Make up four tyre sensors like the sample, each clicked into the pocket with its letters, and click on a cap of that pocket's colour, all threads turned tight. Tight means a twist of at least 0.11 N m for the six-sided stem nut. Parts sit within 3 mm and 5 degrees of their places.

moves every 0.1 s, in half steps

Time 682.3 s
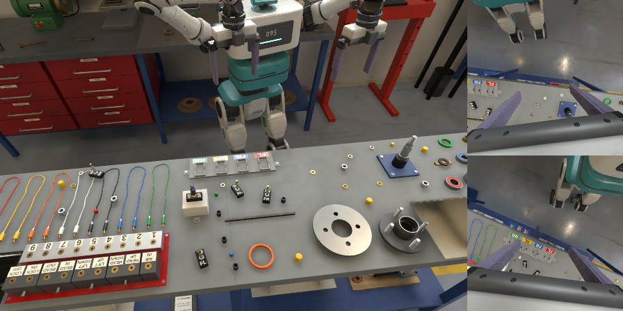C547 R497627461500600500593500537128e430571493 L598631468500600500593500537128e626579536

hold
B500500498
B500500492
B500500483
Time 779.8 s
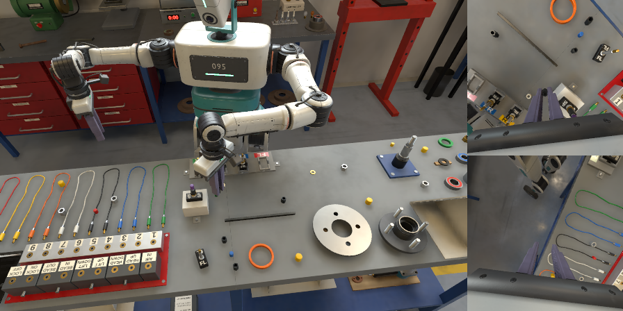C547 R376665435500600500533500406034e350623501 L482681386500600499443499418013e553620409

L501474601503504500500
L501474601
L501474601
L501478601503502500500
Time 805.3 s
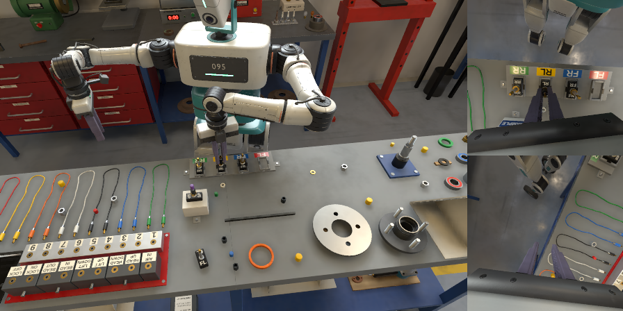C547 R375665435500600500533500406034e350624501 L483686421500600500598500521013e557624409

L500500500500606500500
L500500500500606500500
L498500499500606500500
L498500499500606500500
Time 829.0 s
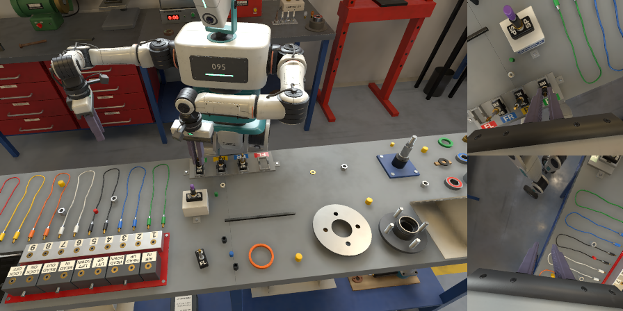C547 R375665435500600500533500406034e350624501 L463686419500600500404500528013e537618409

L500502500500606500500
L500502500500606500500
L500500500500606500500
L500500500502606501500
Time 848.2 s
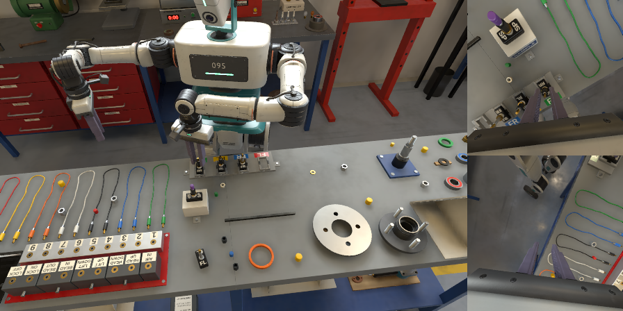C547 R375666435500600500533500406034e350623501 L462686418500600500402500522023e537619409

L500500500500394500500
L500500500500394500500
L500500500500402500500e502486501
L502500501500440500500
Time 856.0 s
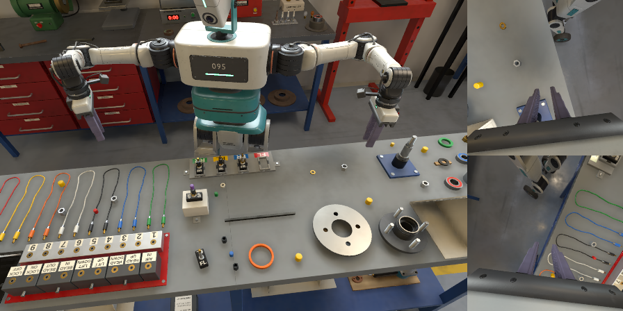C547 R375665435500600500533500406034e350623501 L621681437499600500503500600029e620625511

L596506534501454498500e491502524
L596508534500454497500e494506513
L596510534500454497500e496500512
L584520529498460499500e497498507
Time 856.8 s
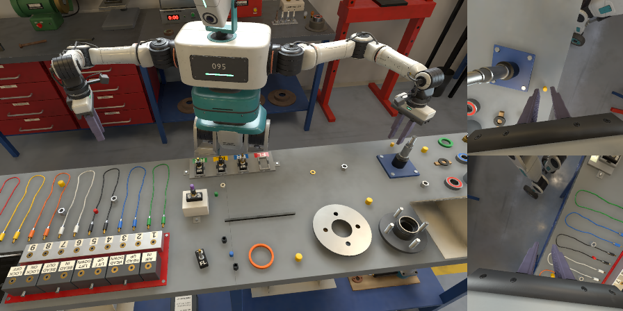C547 R376665435500600500533500406034e350623501 L651690448499600500453500588029e619626515

hold
hold
hold
L500514500
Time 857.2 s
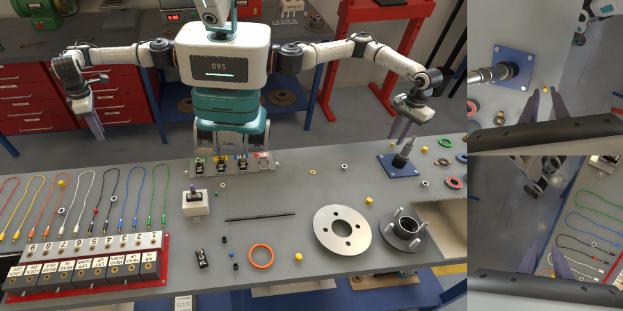C547 R375665435500600500533500406034e350623501 L651691448500600500452500588029e618626515

L502528501
L503528500
L501518498
L500508500
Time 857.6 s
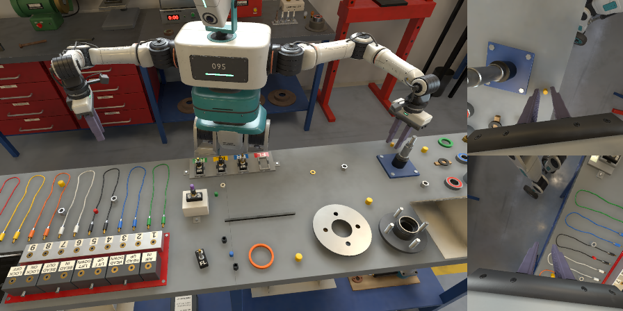C547 R375665435500600500533500406034e350623501 L651696448500600500452500588029e618627515

hold
L500500500
L500500500500500500471
hold
hold
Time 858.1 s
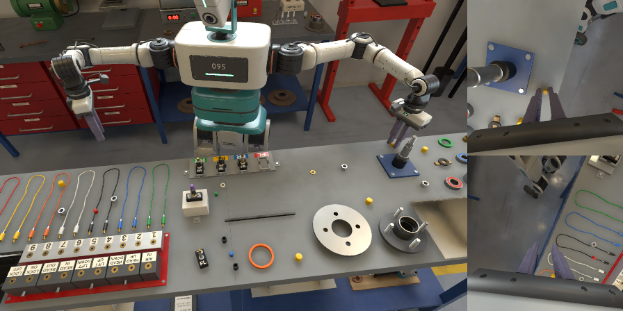C547 R375665435500600500533500406034e350623501 L651696448500600500452500588012e618627515

hold
hold
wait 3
L498476499
L493450497e500500500
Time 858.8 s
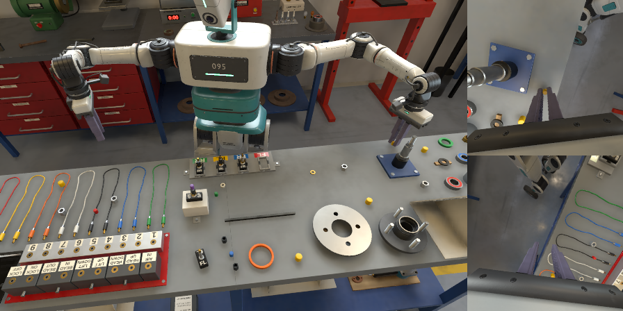C547 R376665435500600500533500406034e350623501 L651693447500600500452500588012e618626515

L472436490
L447434480
L422454473
L408478467e504500488
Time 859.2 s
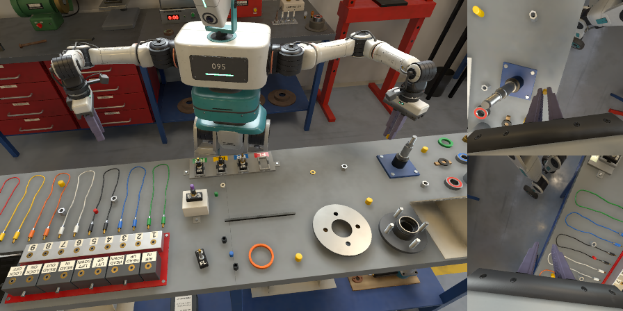C547 R375665435500600500533500406034e350623501 L638681443501600500452501588012e619625515

L404490463e508502481
L401492464e509502476
L400494465e511502468
L399494462e514496457
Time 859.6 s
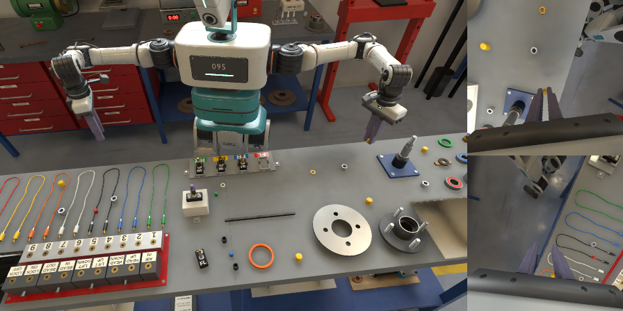C547 R375665435500600500533500406034e350623501 L616679435501600500452501588012e620625510

L402494462e514494447
L401492464e514496442
L401492464e514498432
L401492464e512498422
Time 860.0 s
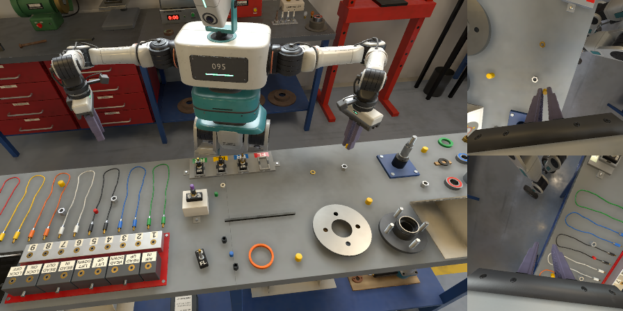C547 R375666435500600500533500406034e350623501 L594678427501600500452500588012e623624497

L401492464
L404492463
L402494465
L402494465
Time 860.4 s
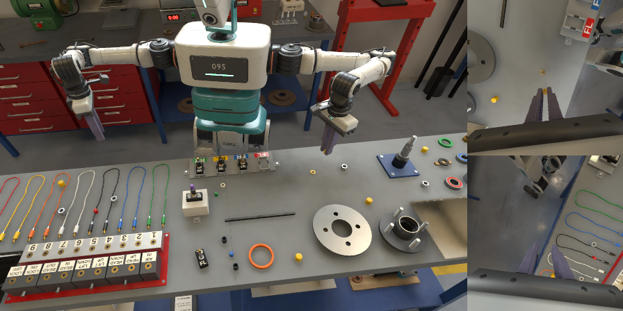C547 R376665435500600500533500406034e350623501 L573676420501600500452500588012e624623476

L400492468
L398492474
L396492486e461490402
L396492496e453486405
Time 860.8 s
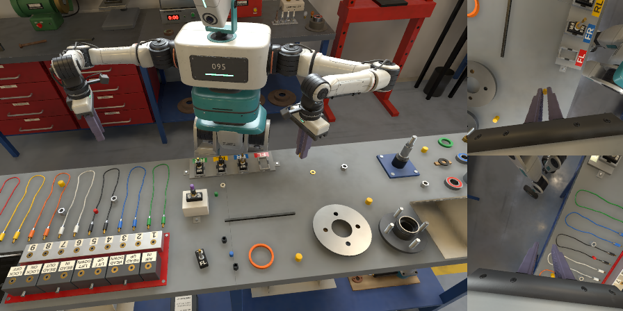C547 R376665435500600500533500406034e350623501 L550674415501600500452500588012e616622452

L396492501e443484408
L397492507
L396492508
L396492508
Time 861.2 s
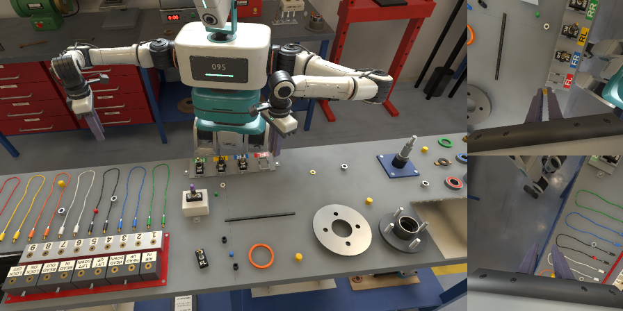C547 R375665435500600500533500406034e350624501 L530673416501600500452501588012e602619432

L396492508
L396492508
L396492508
L396494508
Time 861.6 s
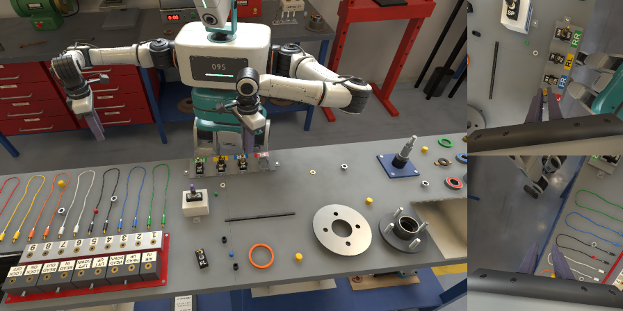C547 R375665435500600500533500406034e350624501 L504671419501600500452500588012e581616417

L396496508e399480462
L400500506
L421518506
L446534503
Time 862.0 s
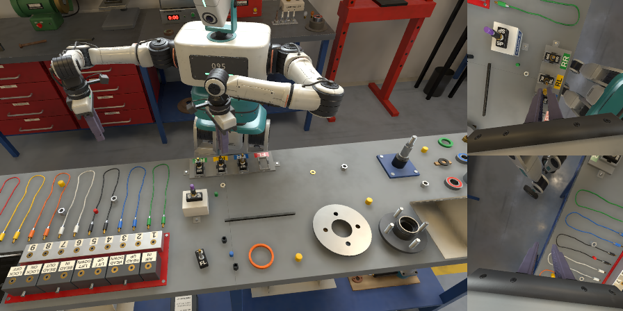C547 R375666435500600500533500406034e350623501 L485673421501600500452500588012e559613410

L474530500
L493516499
L500506500
hold
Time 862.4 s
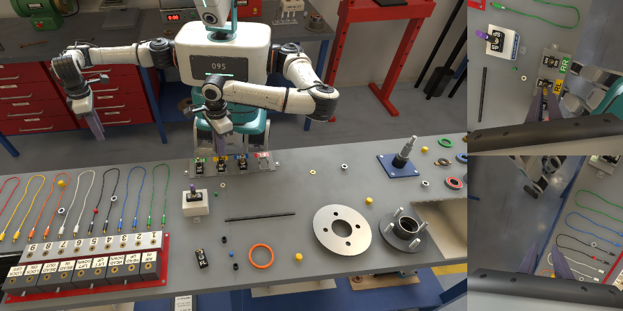C547 R376665435500600500533500406034e350623501 L483676420500600500452500588012e557615410

hold
L502504501
L503510500
L501516498
L500520500
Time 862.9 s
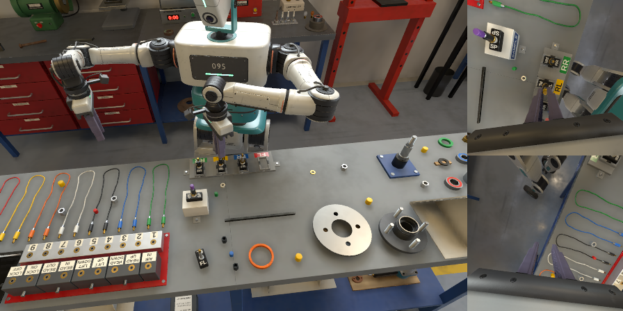C547 R375665435500600500533500406034e350623501 L483678420500600500452500588012e557616409

L500520500
L500518500
L500516500
L500518500
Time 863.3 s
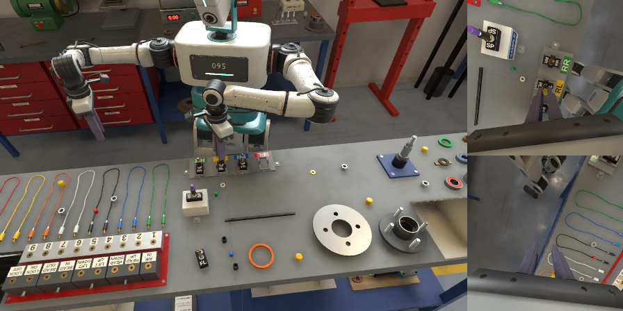C547 R376665435500600500533500406034e350623501 L483680421500600499452500588012e557618409

hold
hold
L501512498
L501506498
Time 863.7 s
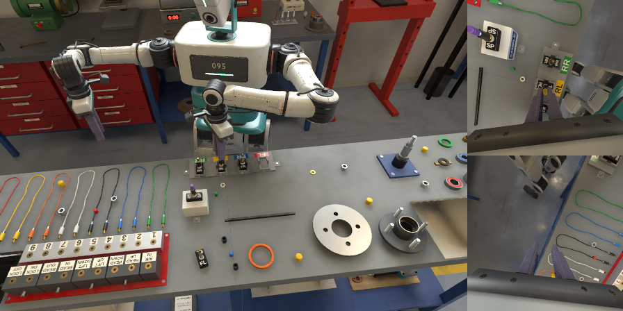C547 R375666435500600500533500406034e350623501 L483680421500600500452500588012e557618409

L500502500
L500500500
hold
hold
L500498500500500500511
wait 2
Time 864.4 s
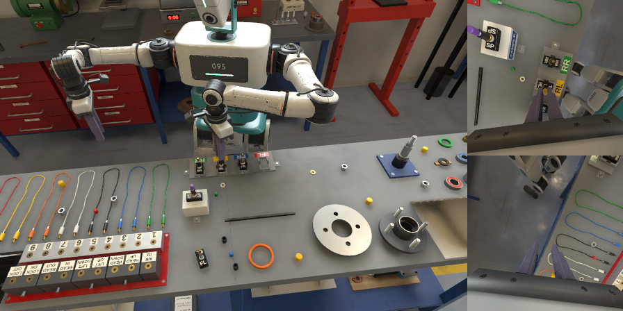C547 R375665435500600500533500406034e350623501 L483680421500600500452500588012e557618409

hold
hold
hold
L501490493500500500503
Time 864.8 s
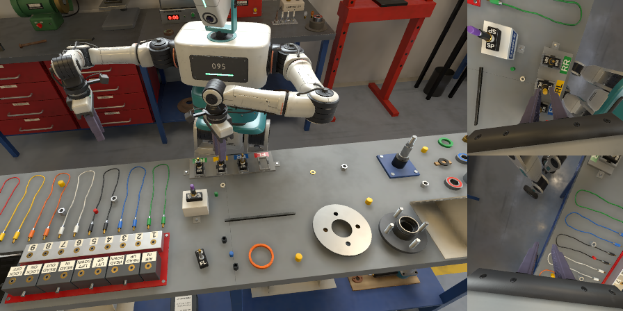C547 R375665435500600500533500406034e350623501 L483680420500600500452500588026e557618409

L498468483
L494470457
L490498423
L489526402501500498503
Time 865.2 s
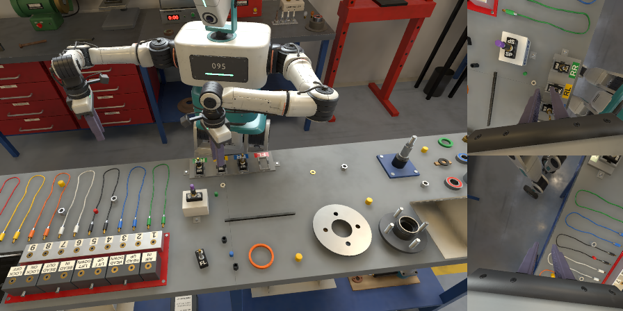C547 R375665435500600500533500406034e350623501 L481677408500600500452500588029e556616409

L489540399
L489550414
L492560440
L495552465
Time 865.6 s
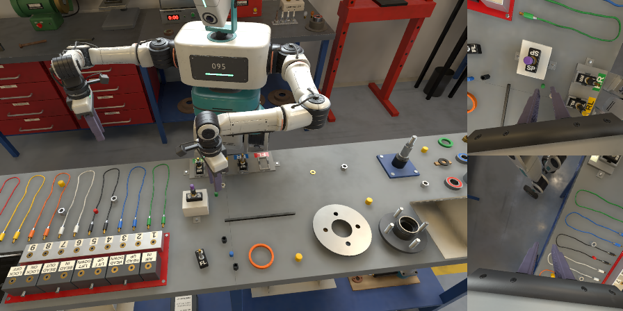C547 R375665435500600500533500406034e350623501 L479688392501600501452499588029e552622409

L498530486
L500512497
hold
hold
hold
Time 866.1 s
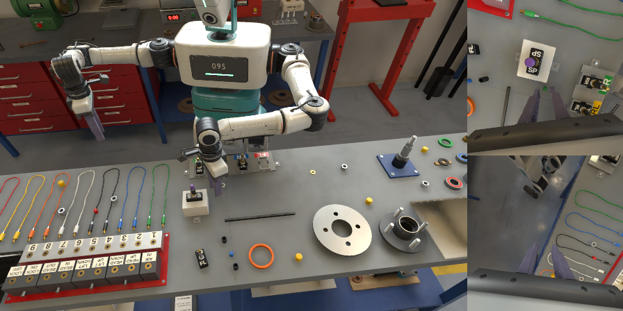C547 R375665435500600500533500406034e350623501 L479691391500600500452500588029e552624409

L500514500
L500528500
L500528500
L500520500
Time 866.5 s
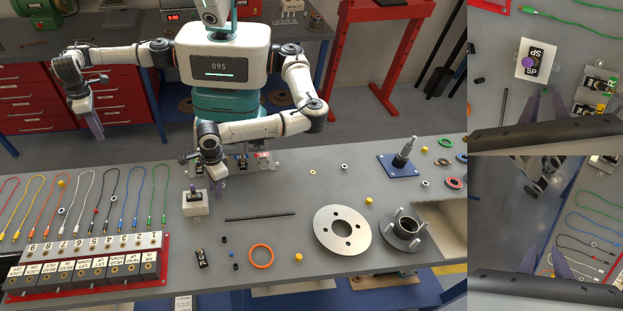C547 R375665435500600500533500406034e350623501 L479694391500600500452500588029e552626409

hold
hold
L500500500499500502472
hold
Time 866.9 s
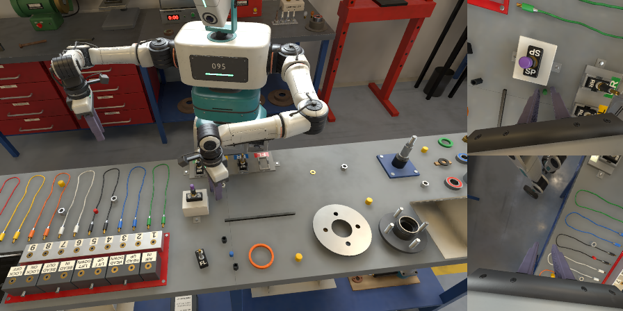C547 R375665435500600500533500406034e350623501 L479696391500600500452500588029e552627409

L500500500
hold
hold
hold
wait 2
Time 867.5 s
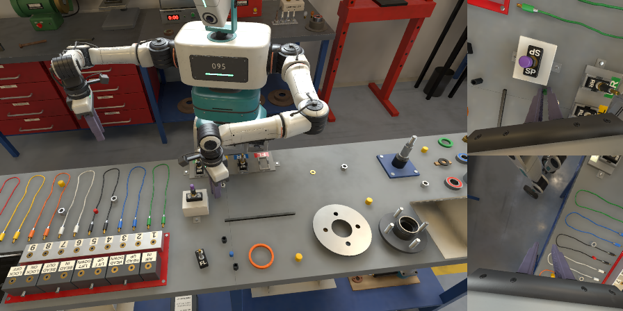C547 R375665435500600500533500406034e350623501 L479696391500600500452500588011e552627409

L499478502
L497456507
L487440523
L476436540
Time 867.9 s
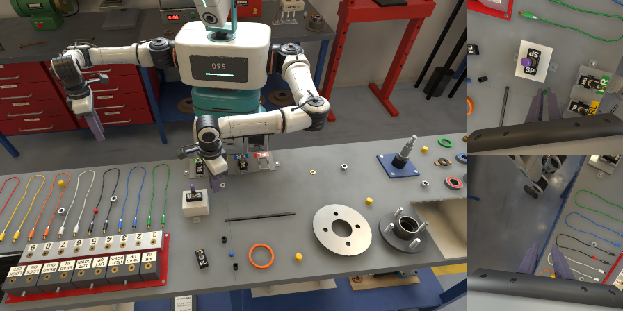C547 R376665435500600500533500406034e350623501 L478688393500600499452500588011e552623409

L465442556
L458454569
L455464574
L455468574
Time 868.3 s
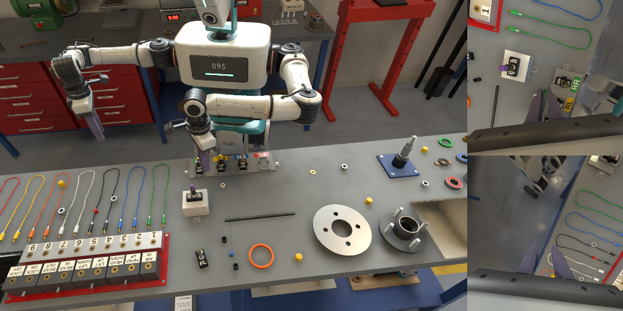C547 R375665435500600500533500406034e350623501 L470678405500600499452501588011e544617409

L461482564
L471496549
L483506527
L495508509
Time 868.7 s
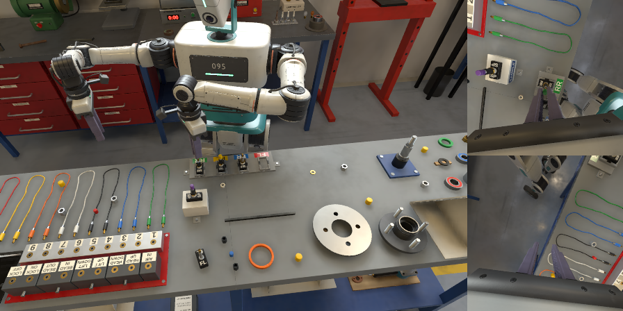C547 R375665435500600500533500406034e350623501 L463675418500600499452501588011e537615409

hold
L500502500
hold
hold
L501504498
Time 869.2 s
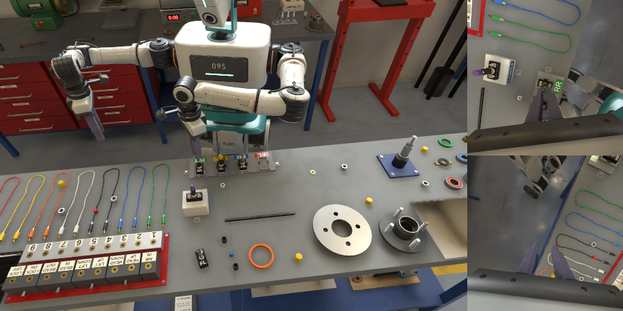C547 R375665435500600500533500406034e350623501 L463676419500600500452500588011e537616409

L500510497
L500516500
L499520502
L500520500
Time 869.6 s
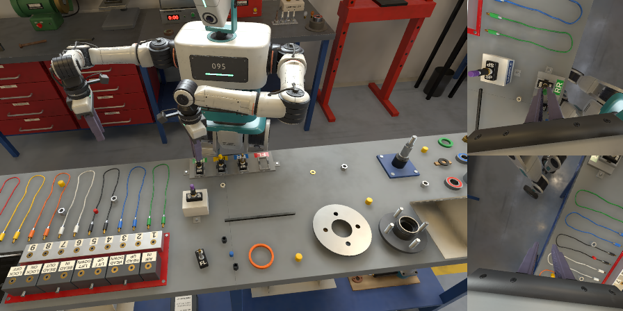C547 R375665435500600500533500406034e350623501 L463679418500600500452500588011e537617409

L500520500
L500516500
L500516500
L500518500
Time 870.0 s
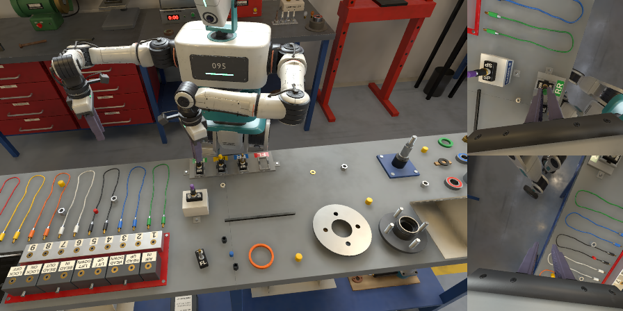C547 R376665435500600500533500406034e350623501 L463681418500600499452501588011e537618409

L500516500
L500510500
L500504500
L500500500
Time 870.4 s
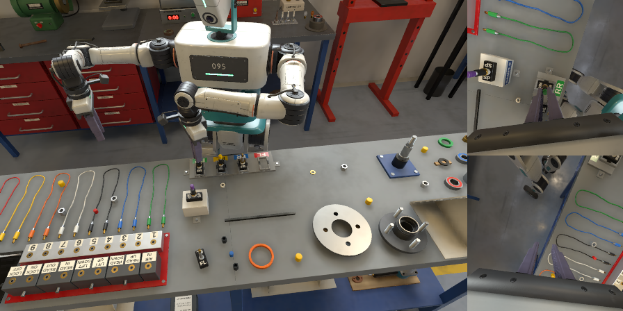C547 R375666435500600500533500406034e350623501 L463681418500600500452500588011e537618409

L500498500
hold
hold
L500498500500500500511
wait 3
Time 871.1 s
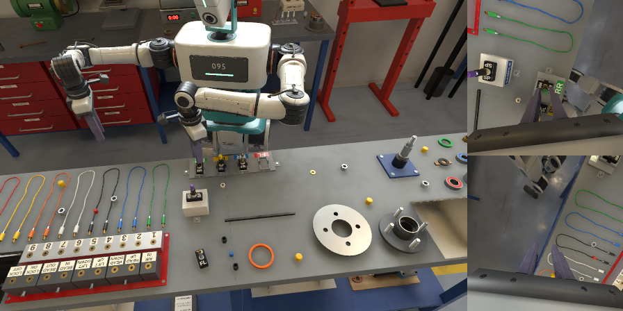C547 R375665435500600500533500406034e350623501 L463680418500600500452500588022e537618409

hold
hold
R500494500 L500492500
R500484500 L500474500
R500478500 L500464500
